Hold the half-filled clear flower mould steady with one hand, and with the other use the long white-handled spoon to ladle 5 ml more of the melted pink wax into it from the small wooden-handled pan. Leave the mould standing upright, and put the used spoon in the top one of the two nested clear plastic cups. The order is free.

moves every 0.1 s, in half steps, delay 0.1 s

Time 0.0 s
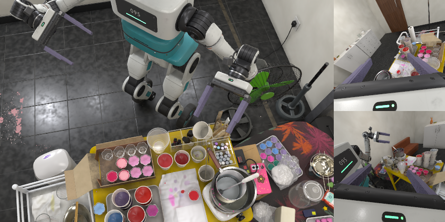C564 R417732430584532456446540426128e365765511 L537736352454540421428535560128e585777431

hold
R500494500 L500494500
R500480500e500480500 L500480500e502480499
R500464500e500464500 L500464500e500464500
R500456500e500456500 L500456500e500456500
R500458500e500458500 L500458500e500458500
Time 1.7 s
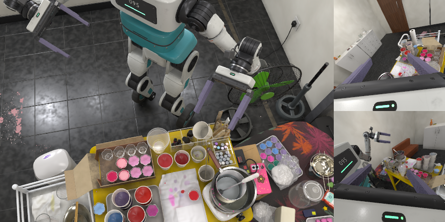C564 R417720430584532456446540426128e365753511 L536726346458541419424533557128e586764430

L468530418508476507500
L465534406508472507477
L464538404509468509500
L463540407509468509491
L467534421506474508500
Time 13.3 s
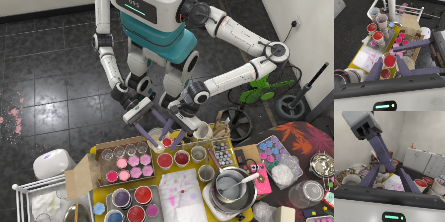C564 R498775352569514429428500430072e421771469 L498775347459582459430500572047e594714407

Re449466479
Re454464477
Re459462477
Re469462479
Re477464482
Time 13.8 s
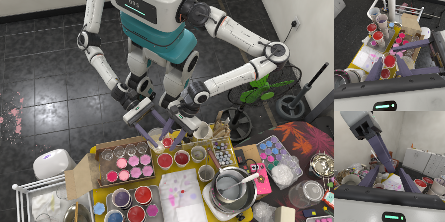C564 R497775352569514429428500431072e410761463 L498775347459582459430500572047e594714407

Re482470484
Re486478489
Re491484491
R503500497e499488492
R516504486e524498489
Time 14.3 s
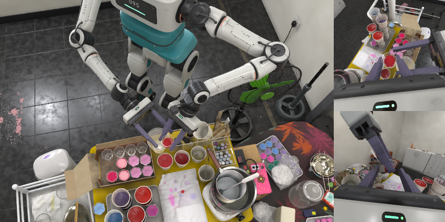C564 R497775352569514429428500431072e407755459 L498775347459582459430500572047e594714407

R529502472e550508489
R530502474e551508491
R520504482e536504493
R509502490e518500496 L500500500
Re505500498
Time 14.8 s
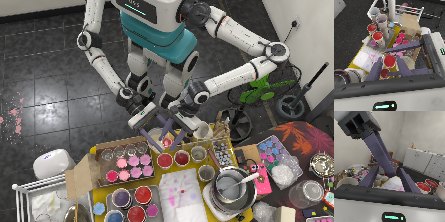C564 R503776346569514429428500430072e417757457 L498775347459582459430501572047e594714407

hold
hold
R500500500500500500497
R500500500500500500496
hold
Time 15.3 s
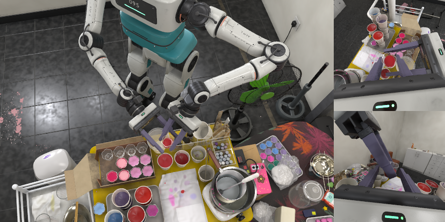C564 R503776346569514429428500430072e417756457 L499775347459582459430500572047e594714407

hold
R500500500500500500497
hold
R500500500500500500497
hold
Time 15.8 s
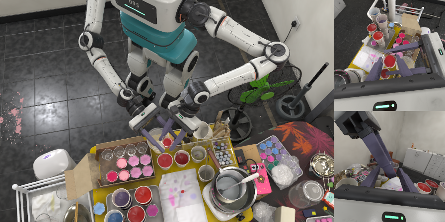C564 R503776346569514429428500430062e417756457 L499775347459582459430500572047e594714407

R500500500500500500497
hold
R500500500500500500497
hold
R500500500500500500497
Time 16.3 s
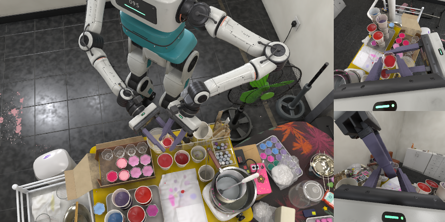C564 R503776346569514429428500430056e417756457 L498775347459582459430500572047e594714407

hold
R500500500500500500497
hold
R500500500500500500497
hold
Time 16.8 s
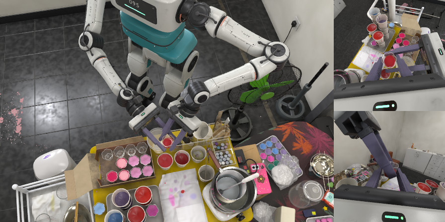C564 R503776346569514429428500431047e417756457 L499775347459582460430500572047e594714407

R501500502499500498497
hold
hold
hold
L499500498500500500517
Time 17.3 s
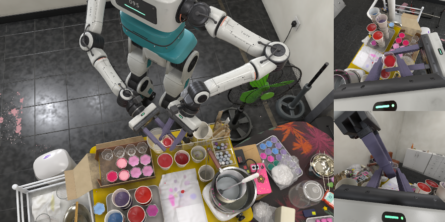C564 R503776346569514429428500431046e418757458 L499775347459582460430500572047e594714407

hold
hold
hold
hold
hold
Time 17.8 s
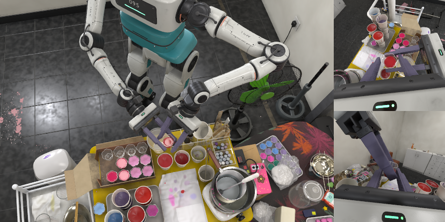C564 R503776346569514429428500430045e418757458 L498775347459582460430500572064e594714407

R500500500500500500497 L501496502
R500500500500500500496 L501488502
R500500500500500500508 L503474501
L503460503
L504450505
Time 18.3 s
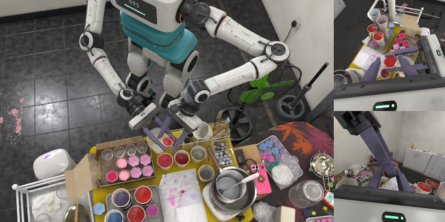C564 R503776346569514429428500430044e418757458 L499770347459582460430500572064e594713407

R500500500500500500508 L502446505
L502456504
L501470502
L500484500
R500500500500500500508
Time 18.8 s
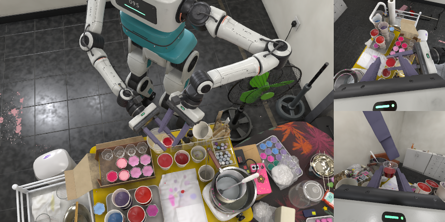C564 R503776346569514429428500430044e418757458 L499759348459582460430501572064e594712408

hold
L500500500
hold
hold
hold
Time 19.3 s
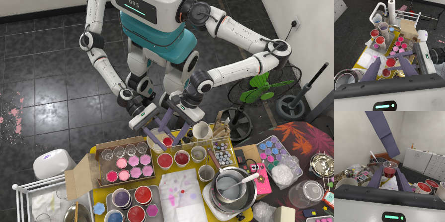C564 R503776346569514429428500430043e418757458 L499759348459582460430500572064e594712408

hold
hold
hold
hold
hold
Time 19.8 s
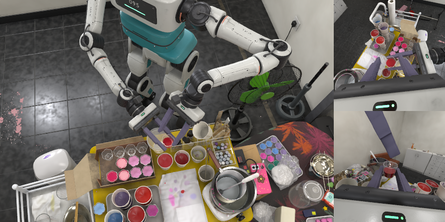C564 R503776346569514429428500430043e418757458 L500759348459582460430500572064e594712408

L503498497
L504492489
L506488484499498498500
L508484479497496499500
L514480472497496499500
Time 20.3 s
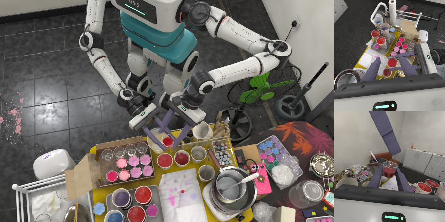C564 R503776346569514429428500430043e418757458 L501757346460582459430501571064e594712407

L518474468497494499500
L519470465497492499500
L521468464497492499500
L528468464499492498500
L532466464500490500500e495506494
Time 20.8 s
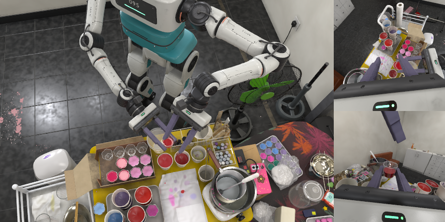C564 R503776346569514429428500431043e418757458 L506749336463581455425503566064e592713405

L535466465501490502500e498504495
L539466465503490503500e499500498
L543470470503488503500e503496501
L548474474504488505500e505494506
L551476477507488506500e507492510
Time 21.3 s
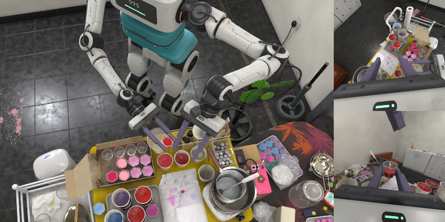C564 R503776346569514429428500430043e417758458 L518740326466582454418499558064e592713405

L555480482508488507500e510488513
L557484485508490507500e513484518
Re496492495 L557488490510490507500e479580479
L555492495510490509500e475594474
R497500499 L578502498514484511500e483600486
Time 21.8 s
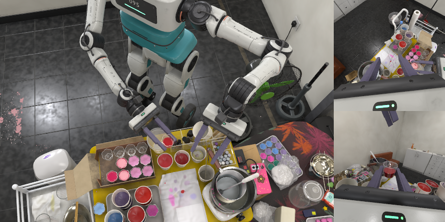C564 R503776346569514429428500431043e417756457 L527735323465583456416493554064e592713405

L607506500518478516500e495586502
R503500501 L620508503519476518500e504568514
L609510508516480517500e508550518
L577508510511486510500
L535500504506494504500
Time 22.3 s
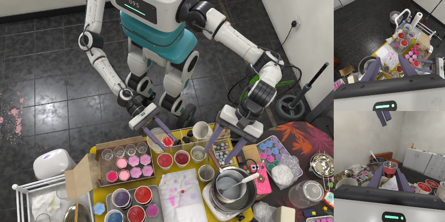C564 R503776346569514429428500430043e417756457 L545736324460583460412478542064e592727406

L512496501
L507498501502498499500
hold
hold
hold
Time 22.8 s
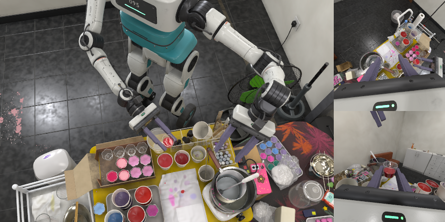C564 R503776346569514429428500430043e417756457 L548735324461583461411477540064e592726406

hold
hold
L505508502497496503500
L512516503496492506497
L522526505496486511500
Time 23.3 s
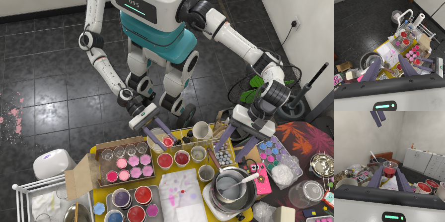C564 R503776346569514429428500430043e417756457 L549736324460582459411476538064e591732406

L531534506495480513500
L538542507494476516500
L543546509493474518497
L544548511493472518500
L543548509493472518497
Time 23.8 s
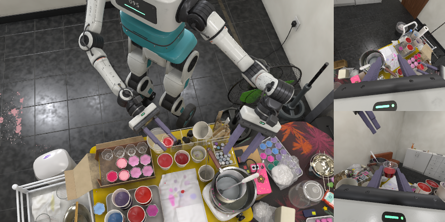C564 R503776346569514429428500430043e417756457 L560748327458571444409462519058e584756415

L543548509493472518500
L546548510493472518497
L546548510492472517500
L546548510492474517497
L546548510493474518500
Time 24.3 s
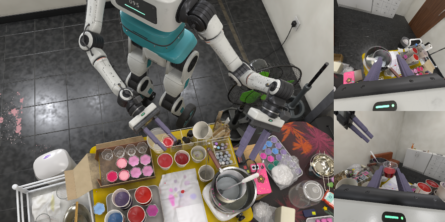C564 R503776346569514429428500430043e417756457 L571760329463560429414448501049e575773428

L546548510493472518497
L543548507493472518500
L538550501493472518497
L527550486492474517500
L513548475493476514497
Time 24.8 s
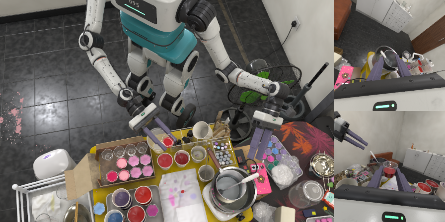C564 R503776346569514429428500431043e417756457 L583775330474548416429432483043e562783437

L502538475496484511500
L498524481497490508497
L498512490
L498502496500498500497
hold
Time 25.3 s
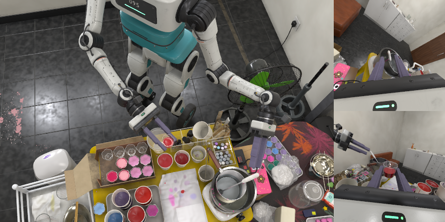C564 R503776346569514429428500430043e417756457 L584781326479544413435427479034e556785437

hold
L499504492
L495508480500500500497
L493512470e493500479
L493516466499500498497e491498475
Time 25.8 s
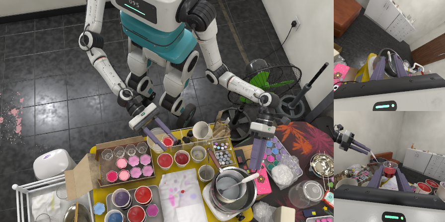C564 R503776346569514429428500431043e417756457 L583783322479544413435427479031e556785435

L492516462
L493516464
L493514470
L495510478
L499506487
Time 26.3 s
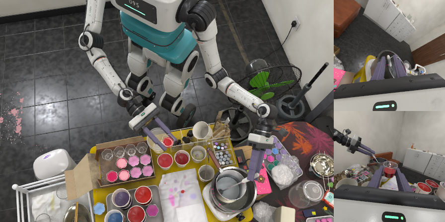C564 R503776346569514429428500431043e417756457 L581787313479544413435427479028e555784430

hold
hold
hold
L498500501502500499493
hold
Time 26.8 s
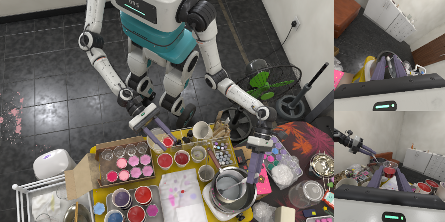C564 R503776346569514429428500430043e417756457 L581787312480544413434428479028e555784429

L500500500500500500500
L500500500500500500493
hold
L500500500500500500494
hold
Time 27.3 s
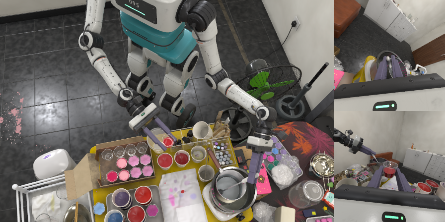C564 R503776346569514429428500430043e417756457 L581787312480544413434428478010e555784429

L500504500500500500497
L500500500
L501500502500500500497
hold
L500500500
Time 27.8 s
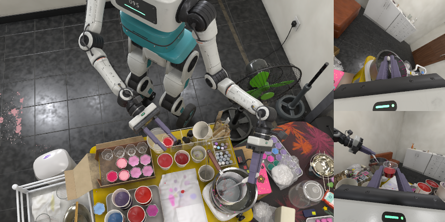C564 R503776346569514429428500430043e417756457 L581787312480544413434428479009e555784429

hold
hold
hold
hold
hold
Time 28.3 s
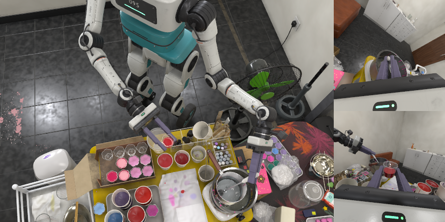C564 R503776346569514429428500430043e417756457 L581787312480544413434428478009e555784429

hold
hold
hold
hold
hold
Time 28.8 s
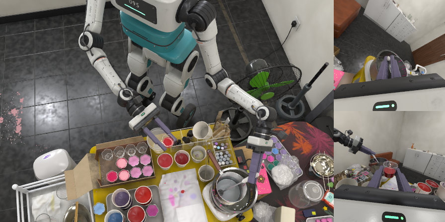C564 R503776346569514429428500430043e417756457 L581787312480544413434428478009e555784429

hold
hold
hold
hold
hold
